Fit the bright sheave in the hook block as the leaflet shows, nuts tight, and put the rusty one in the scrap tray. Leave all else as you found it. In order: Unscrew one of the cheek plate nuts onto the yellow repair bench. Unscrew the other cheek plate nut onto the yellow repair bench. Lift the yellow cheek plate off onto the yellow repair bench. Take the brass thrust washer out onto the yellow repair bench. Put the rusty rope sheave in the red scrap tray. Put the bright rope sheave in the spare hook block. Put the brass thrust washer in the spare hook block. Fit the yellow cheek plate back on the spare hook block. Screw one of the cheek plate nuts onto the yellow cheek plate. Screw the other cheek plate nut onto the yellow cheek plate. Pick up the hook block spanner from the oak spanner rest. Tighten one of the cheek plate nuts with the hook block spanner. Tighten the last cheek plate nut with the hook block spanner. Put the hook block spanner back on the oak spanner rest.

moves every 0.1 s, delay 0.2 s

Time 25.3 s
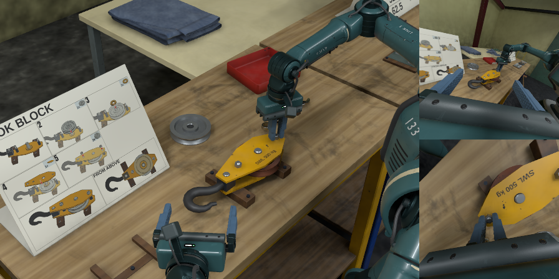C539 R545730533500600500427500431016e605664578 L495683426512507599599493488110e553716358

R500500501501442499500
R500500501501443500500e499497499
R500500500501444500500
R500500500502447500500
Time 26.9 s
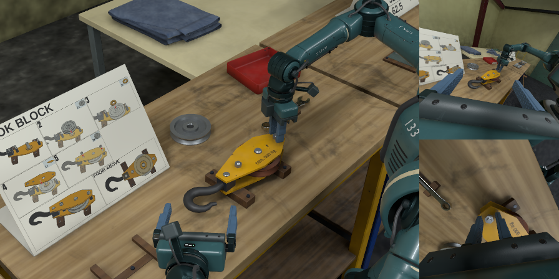C539 R545730533500600500511500401028e605664578 L495683426512507599599493488110e552716358

R500500500499558500500
R500500500500557500500
R500501500500557500500
R500500500500557501500
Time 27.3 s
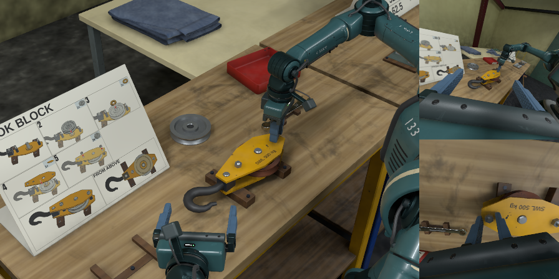C539 R545730533500600500439500421028e605664578 L495683426512507599599493488110e552716358

R500500500499556501500e502497501
R500500500499557500500
R500500500499557500500
R500500500500557501500
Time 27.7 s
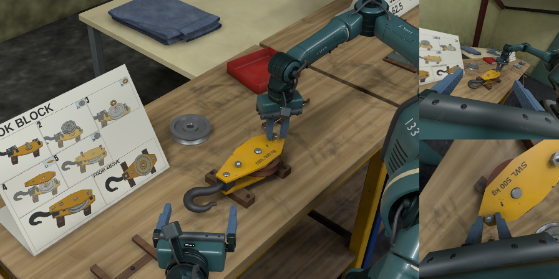C539 R545730534500600500400500496028e605663578 L495683426512507599599493488110e552716358

R500500500500558501500
R500500500499557500500e500498500
R500500500499557500500
R500500500500557500500
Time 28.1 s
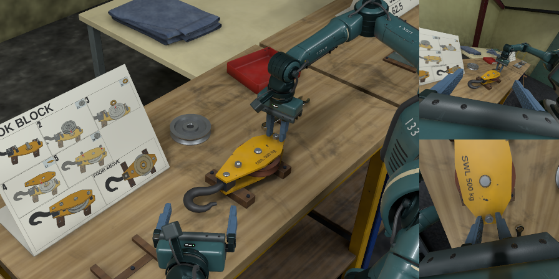C539 R545730534500600500441500581028e605664578 L495683426512507599599493488110e553716358

R500500500500557500500
R500500500500557501500e499498499
R500500500500557501500
R500500500499557501500
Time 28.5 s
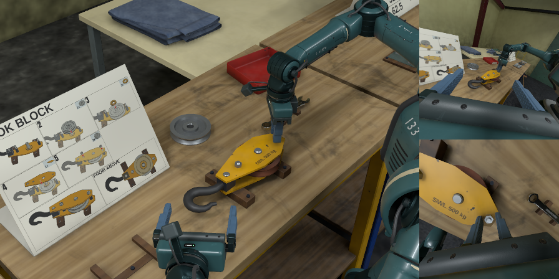C539 R545730534500600501524499597028e605663578 L495683426512507599599493488110e553716358

R500500500499557500500
R500500500499557500500e500497500
R500500500500556500500
R500500500500556500500
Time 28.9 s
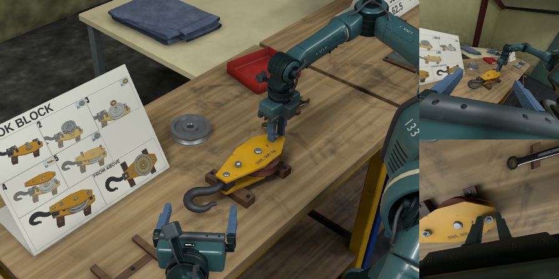C539 R545730534500600500585500553028e605663578 L495683426512507599599493488110e552716358

R500500500500544500472
R500500500500521500500
R500500500500505500500
hold
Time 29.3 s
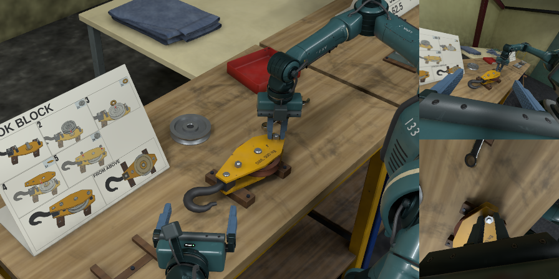C539 R545730534500600500600500494017e605663578 L495683426512507599599493488110e552716358

hold
hold
R500500500500476500500
R500500500500452500500e502498501
R500500500500443500500
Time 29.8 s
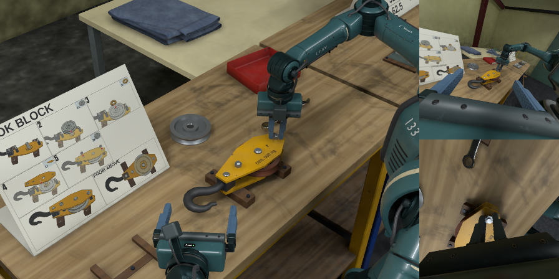C539 R545730534500600500600500509016e605664578 L495683426512507599599493488110e552716358

R500500500501443500500
R500500500501443500500
R501500500501443499500
R501500500501443499500e500497500
